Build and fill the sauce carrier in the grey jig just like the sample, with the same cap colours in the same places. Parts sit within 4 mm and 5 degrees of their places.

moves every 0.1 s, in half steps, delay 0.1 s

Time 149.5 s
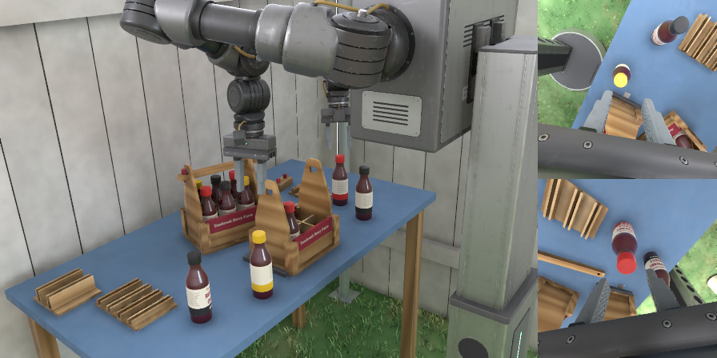C522 R548639650499597474600500496051e601538659 L480619520497600492407500538042e443517492

Re497494500 L442502409512478496500e471506332
L451502424509482496500e486518353
L464502449506486498500e494520391
L478500469
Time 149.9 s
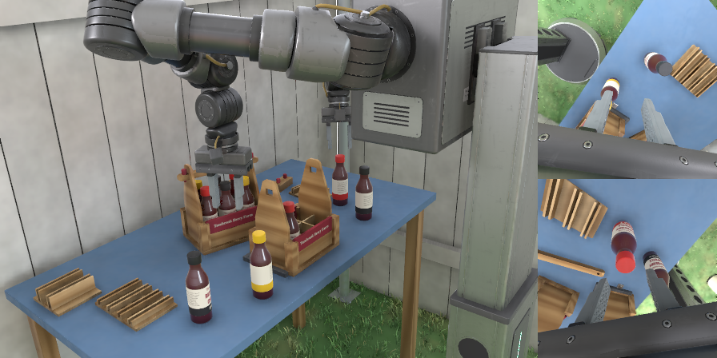C522 R548638649499597474600500496051e600537659 L470620504500600500403501525042e440520462

L491500487500496500500
hold
L500500500
hold
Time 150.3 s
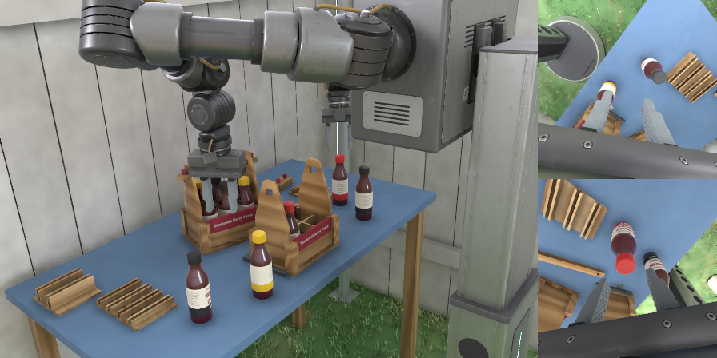C522 R549639650499597474600500496051e600537659 L469620502501600500403501523042e440521458

hold
hold
R501512502
R501526502
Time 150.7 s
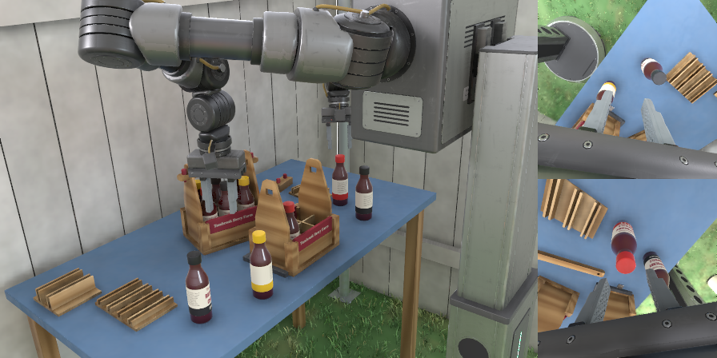C522 R548639650499597474600500496051e600538659 L468620502501600500403501523042e440521458

R501538502
R500542500
R500536500
R499528498
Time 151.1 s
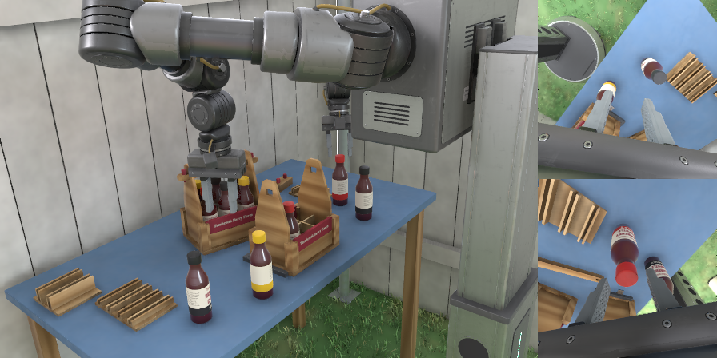C522 R548647650499597474600500496051e598543658 L468620502500600500403501523042e440521458

R500514500
hold
hold
R500500500500500500460
R500500500500500500460
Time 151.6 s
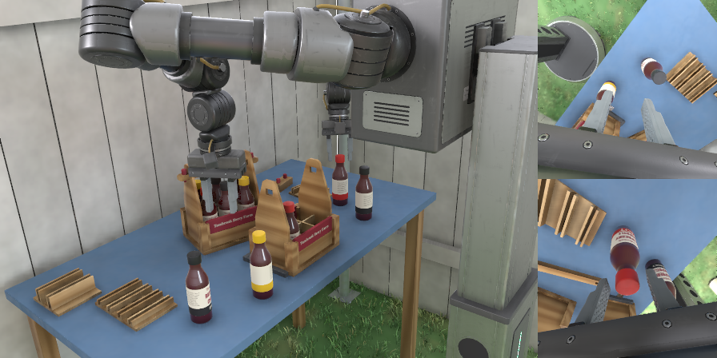C522 R548649650499597474600500496051e598544658 L468620502500600500403501523042e440521458

R499500498500500500460
R500498500500500500460
R500498500500500500468
hold
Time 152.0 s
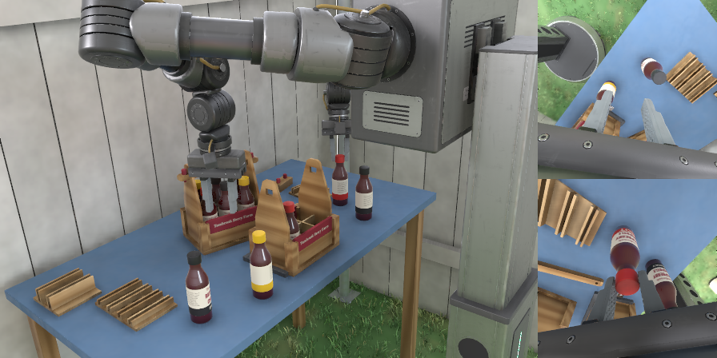C522 R548649650499597474600500496030e598544658 L468620502501600500403501523042e440521458

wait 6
R499482498
R497462495500496500500
R478436486500478500500
R460416472500458500500
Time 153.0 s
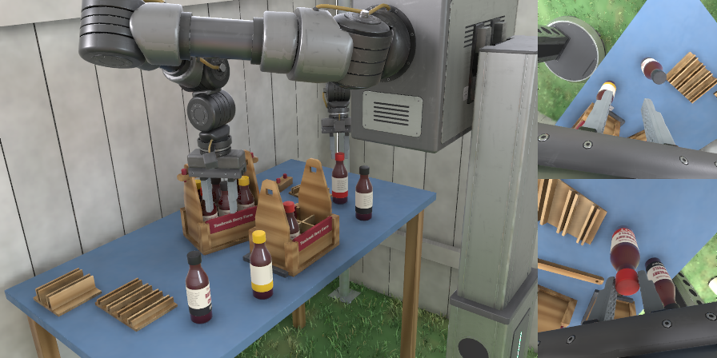C522 R548645650500597474600500498030e597540658 L468620502500600499403501523042e440521458

R441406459500440500500
R431408448500428500500e406426468
R428410443500422500500e397424455
R434412442500422500500e405426450
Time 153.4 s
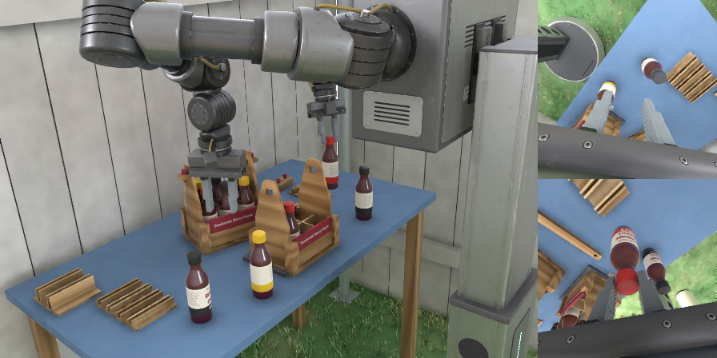C522 R536627641511596476591500541030e579526652 L468620502500600499403501523042e440521458

R441412441500422500500e412426442
R446412438500420500500e415422433
R451410434500420500500e423422427
R453412430500422500500e437422425
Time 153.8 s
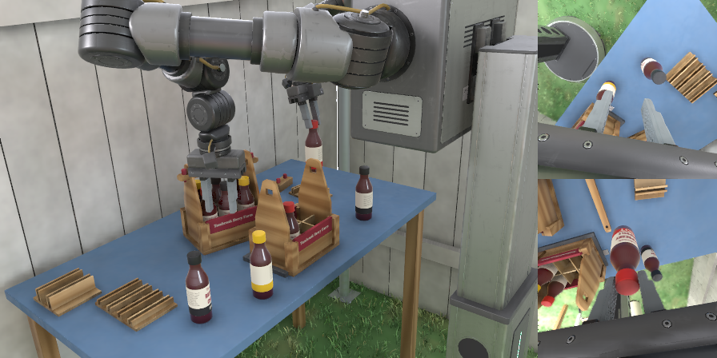C522 R524609629522596486556499583030e562511639 L468620502500600499403501523042e440521458

R456412428498422501500e446422421
R461412427498422501500e455420416
R467414426500422500500
R472418422500422500500
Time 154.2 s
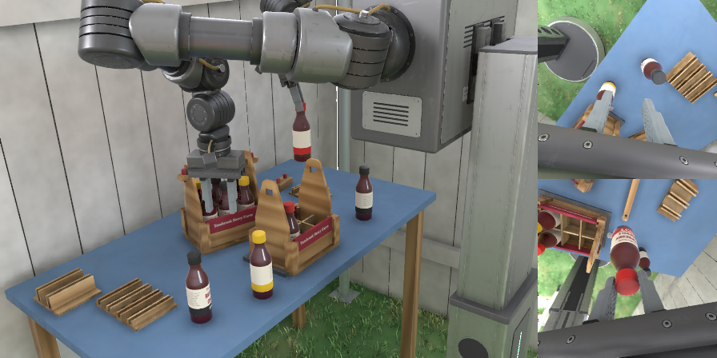C522 R515592614526596499503500600030e552495622 L468620502501600499403501523042e440521458

R475442417500422500500
R479466415500422500500
R483494414500422500500
R485518417499428498500
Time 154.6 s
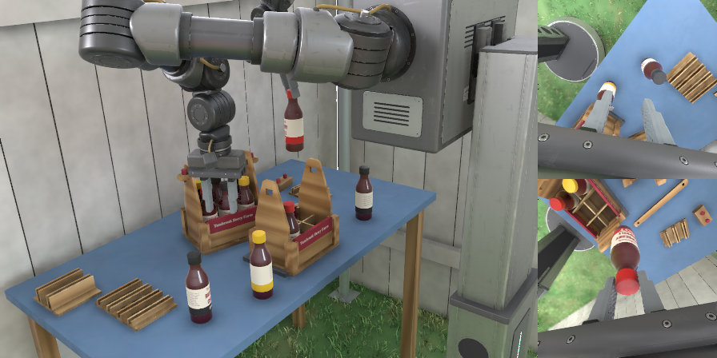C522 R511582597523596514450500587030e547486606 L468620502501600500403501523042e440521458

R493562441499450498500
R498600470499474498500
R500620490498490501500
R499620496498494501500e460602516
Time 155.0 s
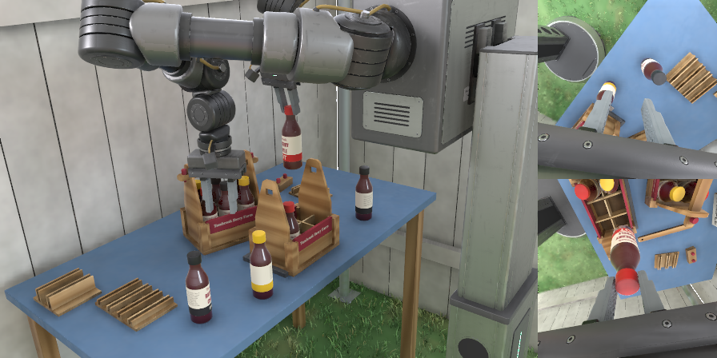C522 R509597587518596520426500567030e539496602 L468620502500600500403501523042e440521458

R502608496e468596513
R504588495499498498500e475586510
R502558496e486560508
R502536496e493546510
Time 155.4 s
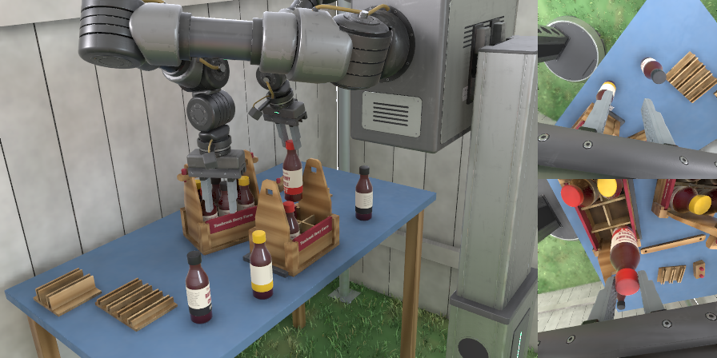C522 R509618586517597520424501565030e533513604 L468620502501600500403501523042e440521458

R502516499e497524507
R501504502500500500500e500506503
hold
hold
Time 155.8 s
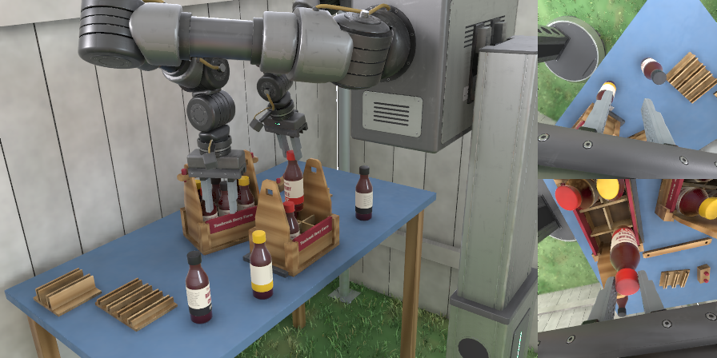C522 R509621586517597520424501565030e533517605 L468620502501600500403501523042e440521458

hold
R510496507
R517498517
R521500522
